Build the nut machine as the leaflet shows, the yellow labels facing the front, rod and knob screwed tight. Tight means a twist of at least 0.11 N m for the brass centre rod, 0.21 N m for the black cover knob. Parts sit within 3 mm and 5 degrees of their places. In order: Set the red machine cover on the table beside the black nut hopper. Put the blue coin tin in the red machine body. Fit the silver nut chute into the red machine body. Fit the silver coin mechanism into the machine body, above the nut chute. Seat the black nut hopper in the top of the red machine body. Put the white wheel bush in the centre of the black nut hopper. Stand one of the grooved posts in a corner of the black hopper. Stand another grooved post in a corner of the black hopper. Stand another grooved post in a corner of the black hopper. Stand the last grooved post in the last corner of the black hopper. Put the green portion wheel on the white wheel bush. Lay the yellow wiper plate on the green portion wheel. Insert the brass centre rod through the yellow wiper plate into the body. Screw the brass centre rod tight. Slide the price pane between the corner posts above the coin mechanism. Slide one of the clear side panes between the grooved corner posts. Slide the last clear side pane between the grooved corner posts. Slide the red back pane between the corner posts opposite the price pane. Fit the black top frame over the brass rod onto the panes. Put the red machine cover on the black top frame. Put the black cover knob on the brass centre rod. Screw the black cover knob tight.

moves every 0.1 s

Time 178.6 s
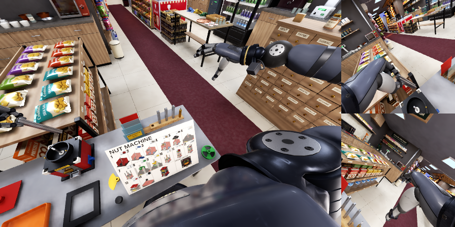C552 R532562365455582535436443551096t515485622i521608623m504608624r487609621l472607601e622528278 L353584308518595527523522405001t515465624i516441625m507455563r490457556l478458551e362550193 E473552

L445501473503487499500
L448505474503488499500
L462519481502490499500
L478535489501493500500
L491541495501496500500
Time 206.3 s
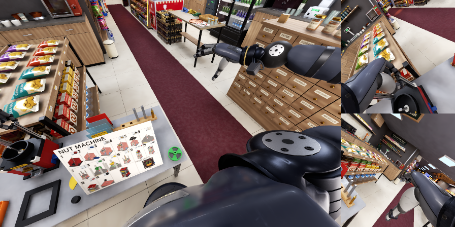C552 R532562365455582535436443551096t515485622i521608623m504608624r487609621l472607601e622528278 L309612322505600505539503408007t515467624i516435625m507455562r490457556l478458551e365559236 E473552

Lm500502507r500500504l501503503
Li500498500m500502508r500501504l501502505
Lm500501508r500503504
L500498500t500503500i500498500m500500502r500502504l500500502
L500489500m500500502r500501505l500499503
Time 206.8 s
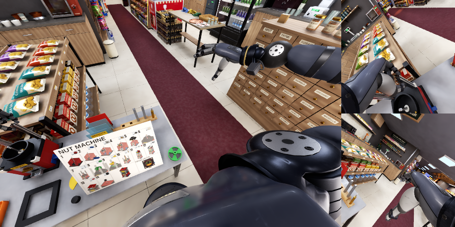C552 R532562365455582535436443551096t515485622i521608623m504608624r487609621l472607601e622528278 L309611322505600505539503408016t515475624i516431625m507457571r490460563l478461556e365559236 E473552

L501478500m500500502
L503469501l500500502
L509467503t500501500m500500502l500500501
L527477510e496488487
L546492518499500501500l501500501e496492486
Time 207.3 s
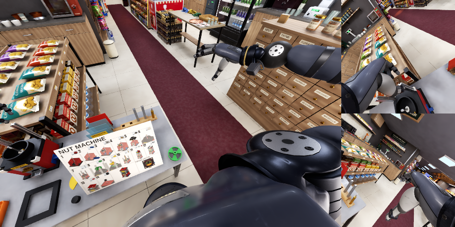C552 R532562365455582535436443551096t515485622i521608623m504608624r487609621l472607601e622528278 L317598326504600505539503408018t515477624i516429625m507457574r490460566l478460559e363553233 E473552

L555502521e497495492
L556507522499499500500e500497497
L555509522l500501501
L556510522
L556511521499500500500
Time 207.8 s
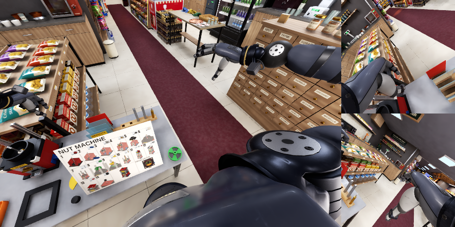C552 R532562365455582535436443551096t515485622i521608623m504608624r487609621l472607601e622528278 L348602338503600504540502408018t515477624i516429625m507457574r490460566l479461560e363552233 E473552

L555510521499499501500
L555510521e507500522
L555511521499500500500e510501527
L555510522499500500500e513503531
L556510522499499500500e515502531
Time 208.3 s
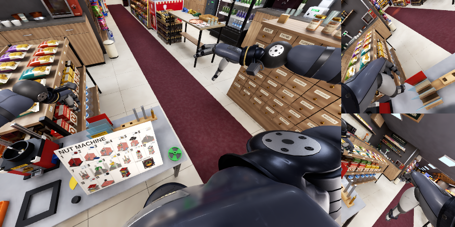C552 R532563365455582535436443551096t515485622i521608623m504608624r487609621l472607601e622528278 L378608350502600502541501409018t515477624i516429625m507457574r490460566l479461560e368553246 E473552

L555511521499499501500e518505533
L555510521e521504535
L555510521
L555511521499499501500
L555511521
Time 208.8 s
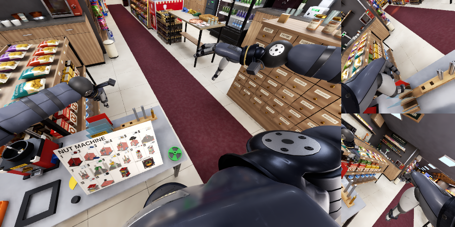C552 R532562365455582535436443551096t515485622i521608623m504608624r487609621l472607601e622528278 L409614361501600500542500409018t515477624i516429625m507457574r490460566l479461560e380555265 E473552

L555513521e534507533
L554515521e538507533
L550519519499500501500e539510528
L536527513e532516519
L519533507e522518511
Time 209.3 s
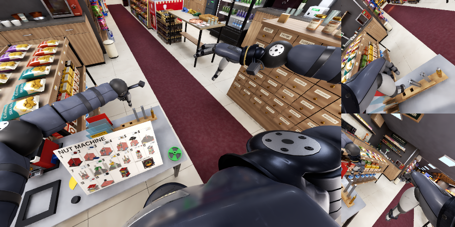C553 R532562365455582535436443551096t515485622i521608623m504608624r487609621l472607601e621528278 L433625371500600499542499409018t515477624i516429625m507457574r490460566l479461560e399561280 E473552

L507531502
L501522500
L499512500
hold
hold
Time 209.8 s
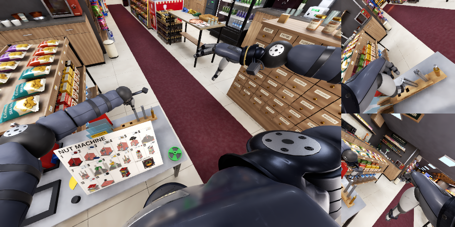C552 R532562365455582535436443551096t515485622i521608623m504608624r487609621l472607601e622528278 L434634371500600499542499409018t515477624i516429625m507457574r490460566l479461560e403567282 E473552

hold
L500507499
L500515499
L500516499501500499500
L500512500
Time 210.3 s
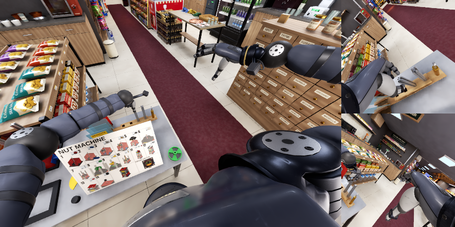C553 R532562365455582535436443551096t515485622i521608623m504608624r487609621l472607601e622528278 L434639371500600500542500409018t515477624i516429625m507457574r490460566l479461560e404570281 E473552

L500508500
L501504500
L500502500
hold
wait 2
Lt500495500i500504500
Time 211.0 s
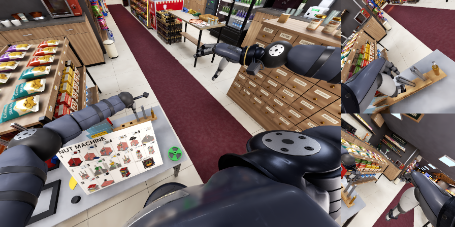C553 R532562365455582535436443551096t515485622i521608623m504608624r487609621l472607601e622528278 L434641371500600500542500409018t515477624i516429625m507457574r490460566l479461560e405571281 E473552

hold
Li500505500
Lt500496500i500505500
Lt500496500i500505500
Lt500496500i500505500
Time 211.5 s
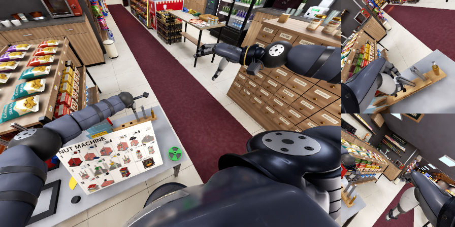C553 R532562365455582535436443551096t515485622i521608623m504608624r487609621l472607601e622528278 L434641371500600500542500409008t515470624i516436625m507457574r490460566l479461560e405571281 E473552

Lt500496500i500505500
Lt499496500i500505500
Lt499500500i500501500
Lt501488496i502512495m500500499r500500499l500499498
Lt503477491i504523490m500500497r500500497l501500497
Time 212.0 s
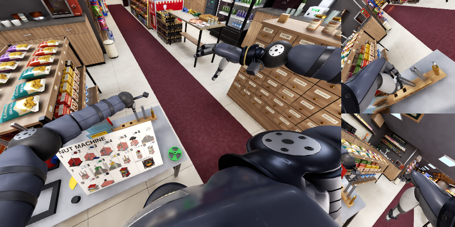C552 R532562365455582535436443551096t515485622i521608623m504608624r487609621l472607601e622528278 L434641371500600500542500409003t515467624i516441625m507457574r490460566l479461559e405571281 E473552

Lt504469486i506530485l501500497
Li506528486m500500497r500500497l501499497
Lt504470486i506529485m500500497r500500497l501500497
Lm500500497r500500497l500500498
Lm500500497r500500497l500500498
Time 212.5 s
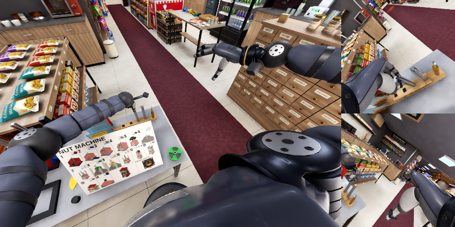C553 R532562365455582535436443551096t515485622i521608623m504608624r487609621l472607601e622528278 L434641371500600500542500409001t515465624i516441625m507457569r490460561l479461555e405571281 E473552

hold
L500494499m500500497r500499497l500499498
L500483499
L500472500m500500497l500499498e493482501
L500464500r499499499
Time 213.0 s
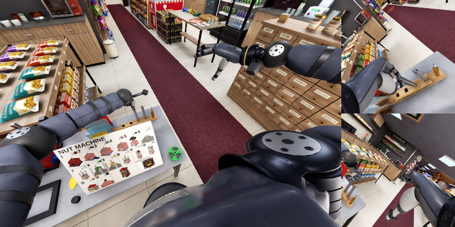C553 R532562365455582535436443551096t515485622i521608623m504608624r487609621l472607601e622528278 L434634371501600501542500409001t515465624i516441625m507456565r490459557l479459552e403568281 E473552

L500456500499500501500
L500448500498500501500m500499498r500499499l500499499
L500442500497500500500e496469502
L499440500497500501500e499465503
L493442496497500501500r499499500e495467499
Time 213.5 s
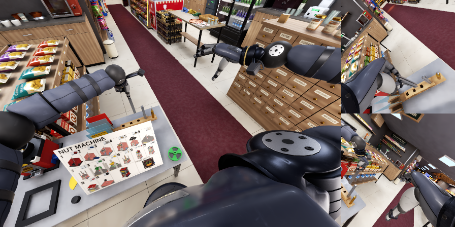C553 R532562365455582535436443551096t515485622i521608623m504608624r487609621l472607601e622528278 L434606371499600497543498410002t515465624i516441625m507455563r490458556l478458551e400552282 E473552

L482447489497500501500e487470492
L468457482497500501500
L457469477496501501500
L450480473496501501500
L448489471496500501500
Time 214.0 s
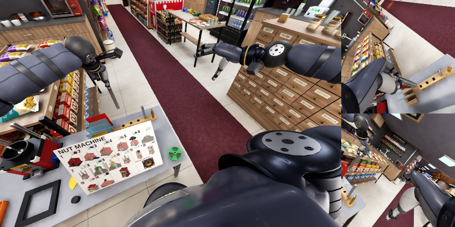C552 R532562365455582535436443551096t515485622i521608623m504608624r487609621l472607601e622528278 L416585361497600492542494409002t515465624i516441625m507455563r489457556l478458551e387541272 E473552

L448493471496500501500e469496467
L448497471496501501500e472496467
L448499471496501501500e475498467
L447500471496500502500
L447500471496500502500
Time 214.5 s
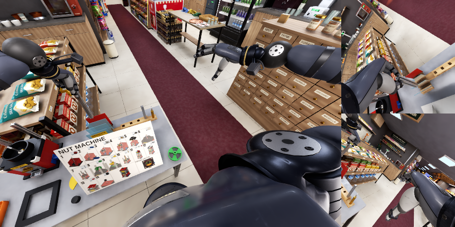C552 R532562365455582535436443551096t515485622i521608623m504608624r487609621l472607601e622528278 L387583344494599485542488410002t515465624i516441625m507455563r489457556l478458551e372541254 E473552

L448500470496500501500
L448500470496500501500
L447500471496500502500e488499471
L447500471496501502500e490498472
L448499471496501502500e492499475
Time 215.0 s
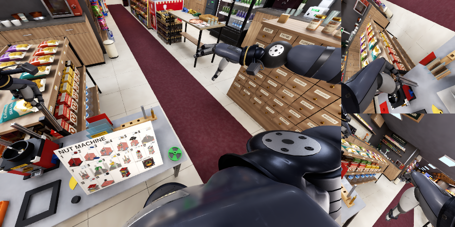C552 R532562365455582535436443551096t515485622i521608623m504608624r487609621l472607601e622528278 L358584328492597478541483410002t515465624i516441625m507455563r489457556l478458551e364542237 E473552

L448499471496500502500
L448499471497500501500
L447500471497500501500
L447500470497500502500
L448500470497500502500e498498488
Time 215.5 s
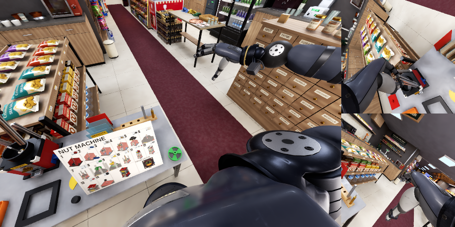C552 R532562365455582535436443551096t515485622i521608623m504608624r487609621l472607601e622528278 L329583311489595472541478412002t515465624i516441625m507455563r489457556l478458551e362543227 E473552

L448500471497500502500
L448500471497501501500
L448502471497501501500
L456512476498500502500
L472529485498500502500
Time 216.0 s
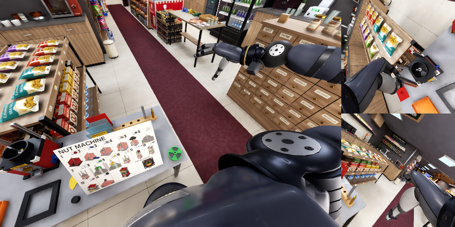C552 R532562365455582535436443551096t515485622i521608623m504608624r487609621l472607601e622528278 L301586295488594467541475413002t515465624i516441625m507455563r489457556l478458551e362543227 E473552

L487539493
L496541498
L499535500e500511498
L501527500
L501517500
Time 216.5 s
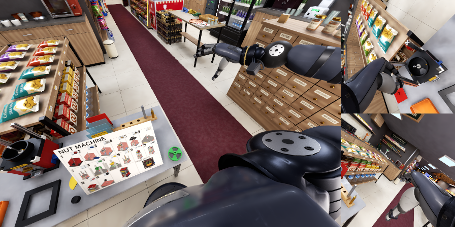C553 R532562365455582535436443551096t515485622i521608623m504608624r487609621l472607601e622528278 L297605293487593466541474413002t515465624i516441625m507455563r489457556l478458551e362551227 E473552

L501507500
hold
L500499500
hold
L500500501499500501500
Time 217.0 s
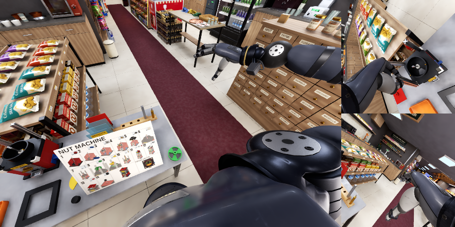C552 R532562365455582535436443551096t515485622i521608623m504608624r487609621l472607601e622528278 L297607293486593466541474413002t515465624i516441625m507455563r489457556l478458551e362552227 E473552

L499500502498500503500
L499499502
hold
L500501500500500501500
L500504500
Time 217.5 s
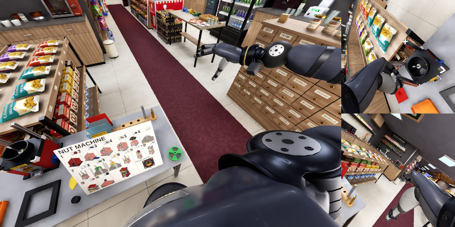C553 R532562365455582535436443551096t515485622i521608623m504608624r487609621l472607601e622528278 L297608294483592464542474413002t515465624i516441625m507455563r489457556l478458551e362552227 E473552

L500506499
L500505500
hold
L501501500
L501500501
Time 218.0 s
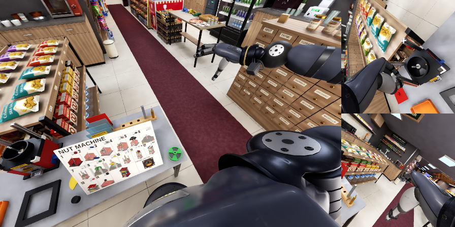C553 R532562365455582535436443551096t515485622i521608623m504608624r487609621l472607601e622528278 L297610294483592464542474413002t515465624i516441625m507455563r489457556l478458551e362552227 E473552

L502500504
L503500506
L502501505
L501500501501500499500
L499498496504500498500
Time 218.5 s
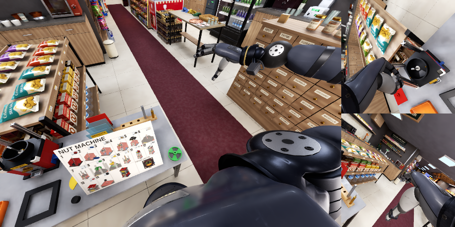C553 R532562365455582535436443551096t515485622i521608623m504608624r487609621l472607601e622528278 L298610296484592465542474413002t515465624i516441625m507455563r489457556l478458551e362553229 E473552

L496496490507500497500
L493496484510500496500
L493496482512500495500
L493497482513500495500
L493498483512500495500
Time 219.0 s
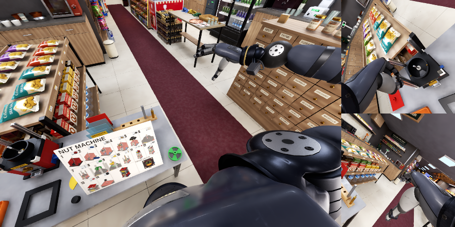C552 R532562365455582535436443551096t515485622i521608623m504608624r487609621l472607601e622528278 L295609289491598483541488409002t515465624i516441625m507455563r489457556l478458551e361554217 E473552

L493499483511500495500
L494500485510500496500
L496501489507500497500
L497502493504500498500
L498502496
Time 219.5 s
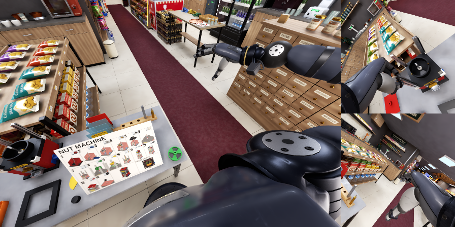C552 R532562365455582535436443551096t515485622i521608623m504608624r487609621l472607601e622528278 L292609283497600498540499408002t515465624i516441625m507455563r489457556l478458551e361556209 E473552

L500502498
hold
hold
hold
L500505499
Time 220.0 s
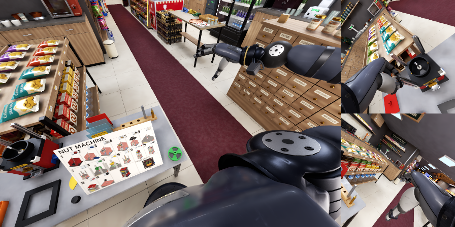C552 R532562365455582535436443551096t515485622i521608623m504608624r487609621l472607601e622528278 L292610282498600498540500408002t515465624i516441625m507455563r489457556l478458551e361556209 E473552

L499510499
hold
L500502500
hold
hold
L500500500t503477491i504522491
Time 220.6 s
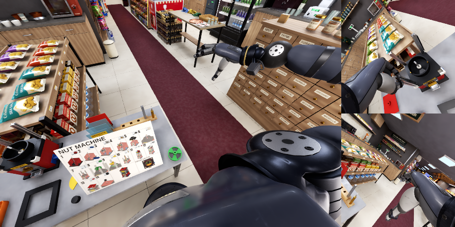C552 R532562365455582535436443551096t515485622i521608623m504608624r487609621l472607601e622528278 L292612282498600499540500408002t515465624i516441625m507455563r489457556l478458551e360557209 E473552

L500499500t501492498i501508498
Lt500501500i500499500
Lt500502500i499498500
Lt500503499i500497499
Lt500504500i500497500
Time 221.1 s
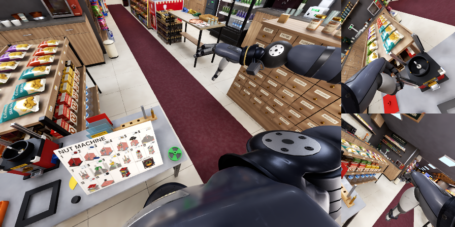C552 R532562365455582535436443551096t515485622i521608623m504608624r487609621l472607601e622528278 L292612282498600498540499408007t515469624i516438625m507455563r489457556l478458551e361557209 E473552

Lt500507500i500494500m500501505r500501502l500502504
Lt500505500m500501504r500502506l500501503
L500498500t500504500i499496500m499501509r501502506l501502506
L500489500t500503500i499496500m499500506r500500502l501500503
L501478500m500500503r500500502l500500503
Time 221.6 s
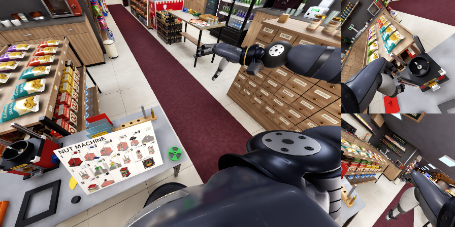C553 R532562365455582535436443551096t515485622i521608623m504608624r487609621l472607601e622528278 L292609282498600498540499408017t515476624i515430625m506457571r490459562l478460556e361556209 E473552

L505468502i500499500m500500502r500501503l500500502
L511465507m500500502e500486493
L528477517r500500502e500488489
L544492526m500499502r500499502l501500501
L552501532
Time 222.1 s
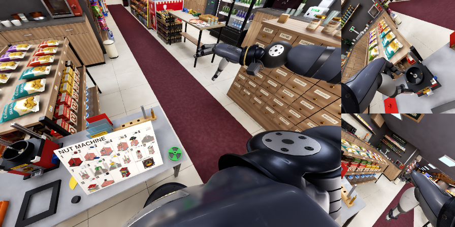C552 R532562365455582535436443551096t515485622i521608623m504608624r487609621l472607601e622528278 L306598291497600498540500408018t515476624i515430625m506457574r490460566l479460559e360551204 E473552

L552505532r500500501
L552507532500499499500l500501501
L553507532
L553508532e499500514
L552508532501500499500
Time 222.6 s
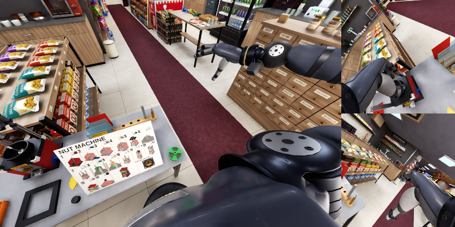C552 R532562365455582535436443551096t515485622i521608623m504608624r487609621l472607601e622528278 L332601307498600498541499409018t515476624i515430625m506456574r490460566l479461560e360552207 E473552

L552507532
L552508531
L552508532
L552508532e504504536
L552508532e506503538
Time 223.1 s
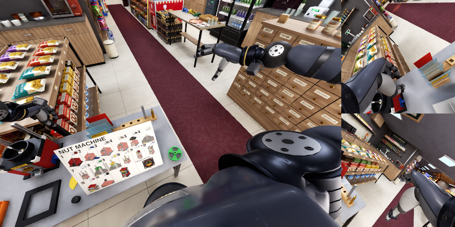C552 R532563365455582535436443551096t515485622i521608623m504608624r487609621l472607601e622528278 L364606326498600499541500409018t515476624i515430625m506456574r490460566l479461560e361555223 E473552

L552508532e508505538
L553509531500499499500e511505541
L552508531
L552507532
L552508532
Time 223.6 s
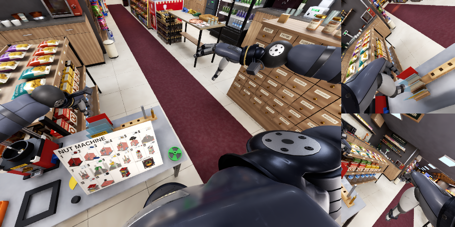C552 R532562365455582535436443551096t515485622i521608623m504608624r487609621l472607601e622528278 L393610344499600499542499409018t515476624i515430625m506456574r490460566l479461560e368558246 E473552

L552508531e525506543
L552508531501500500500e529505543
L552508531e533505542
L552509531e537507540
L552509531e540507537
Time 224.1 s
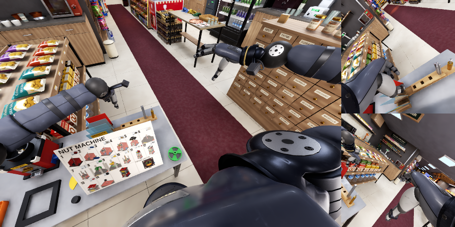C552 R532562365455582535436443551096t515485622i521608623m504608624r487609621l472607601e622528278 L421615362500600499542500409018t515476624i515430625m506456574r490460566l479461560e385561269 E473552

L552510531e545507536
L551513531500499499500e549507533
L548516529e550508528
L536524521501500500500e541512518
L522532513e529516508
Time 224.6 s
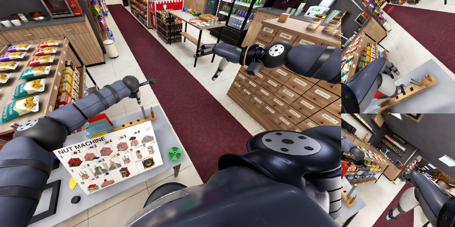C553 R532562365455582535436443551096t515485622i521608623m504608624r487609621l472607601e621528278 L445625376500600499543499410018t515476624i515430625m506456574r490460566l479461560e410566285 E473552

L508531505
L500524501
L498513500
hold
hold
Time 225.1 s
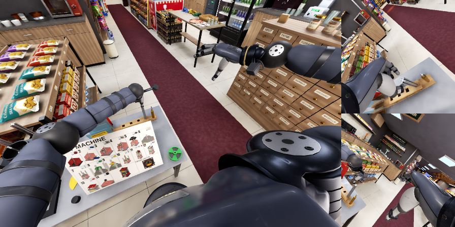C553 R532562365455582535436443551096t515485622i521608623m504608624r487609621l472607601e622528278 L447634377500600500543500410018t515476624i515430625m506456574r490460566l479461560e416571286 E473552

hold
L500508500
L499515500
L500516499
L500512500
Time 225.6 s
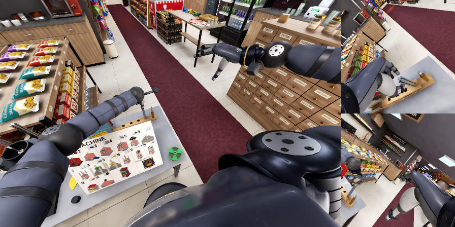C553 R532562365455582535436443551096t515485622i521608623m504608624r487609621l472607601e622528278 L447639377500600500543499410018t515476624i515430625m506456574r490460566l479461560e417574286 E473552

L500508500
L499505500
hold
hold
hold
Lt500497500i500505500
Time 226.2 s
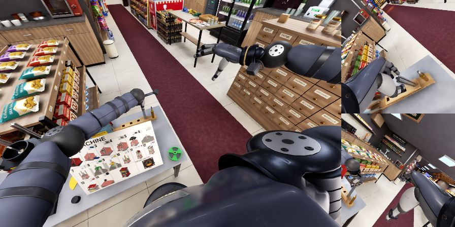C553 R532562365455582535436443551096t515485622i521608623m504608624r487609621l472607601e622528278 L447641377500600500543500410018t515476624i515430625m506456574r490460566l479461560e418575285 E473552

hold
Lt500497501i500505500
Lt500497501i500505500
Lt500497500i500505500
Lt500495500i500505500
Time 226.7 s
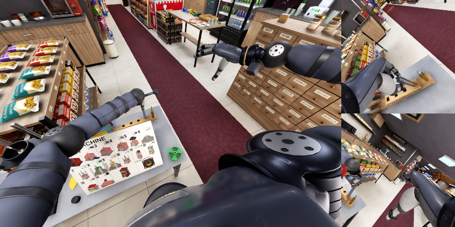C553 R532562365455582535436443551096t515485622i521608623m504608624r487609621l472607601e622528278 L447641377500600500543500410009t515471624i515438626m506456574r490460566l479461560e418575285 E473552

Lt500495500i501505500
Lt500495500i501505500
Lt500499500i500502500
Lt501488496i502512495m500500499r500500498l500499499
Lt502476491i504523490m500500497r500500497l501500497
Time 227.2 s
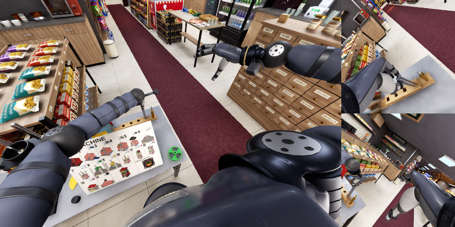C552 R532562365455582535436443551096t515485622i521608623m504608624r487609621l472607601e622528278 L447641377500600500543500410003t515468624i516442625m506456574r490460565l478461559e418575285 E473552

Lt504468485i506530484r500500497l501500497
Lm500500497r500500497l501499497
Lt504469486i506530485m500500497r500500497l501500497
Lm500500497r500500497l500500498
Lm500500497r500500497l500500498
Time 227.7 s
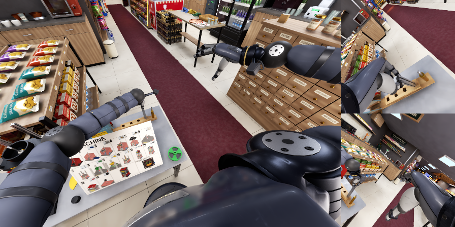C553 R532562365455582535436443551096t515485622i521608623m504608624r487609621l472607601e622528278 L447641377500600500543500410002t515466624i516442625m507456569r490460561l479461555e418575285 E473552

hold
L500494499m500500497r500499497l500499498
L500484499
L500473500m500500497l500499498e492485502
L500465500e491480503
